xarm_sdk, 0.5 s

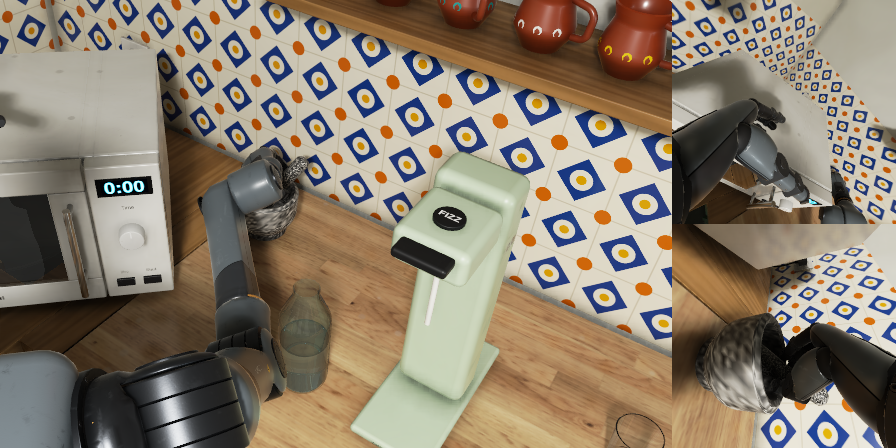R 791 -411 1007, 38 -57 -73, 91 36 20, 19, tips 17 28 123, 25 65 124, 6 62 124, -14 62 121. L 616 21 1305, 32 -86 -40, -86 -44 26, 96, tips 17 13 122, 29 -106 124, 6 -107 125, -18 -107 121. Camera -291 -247 1831, 74 -20 -64, -20 -98 6
right.set_servo_cartesian([791.4, -411.3, 1007.1, 164.5, 40.9, 101.1])
right.set_gripper_position(171)
right.move_thumb(17.2, 27.9, 123.3)
right.move_index(25.2, 65.1, 124.3)
right.move_middle(5.6, 62.2, 124.3)
right.move_ring(-13.9, 61.5, 120.8)
left.set_servo_cartesian([616.2, 21.4, 1304.7, 146.5, -61.5, -32.6])
left.set_gripper_position(850)
left.move_thumb(16.8, 12.6, 122.0)
left.move_index(29.1, -105.9, 123.5)
left.move_middle(5.6, -106.9, 124.6)
left.move_ring(-18.0, -107.0, 121.0)

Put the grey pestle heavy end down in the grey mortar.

right.set_servo_cartesian([790.5, -410.8, 994.3, 164.5, 40.9, 101.1])
right.set_gripper_position(42)
right.move_thumb(18.5, 53.8, 114.4)
right.move_index(24.2, 50.3, 119.4)
right.move_middle(5.6, 56.0, 122.1)
right.move_ring(-13.9, 56.8, 119.0)
left.set_servo_cartesian([615.7, 21.6, 1305.0, 146.6, -61.5, -32.6])
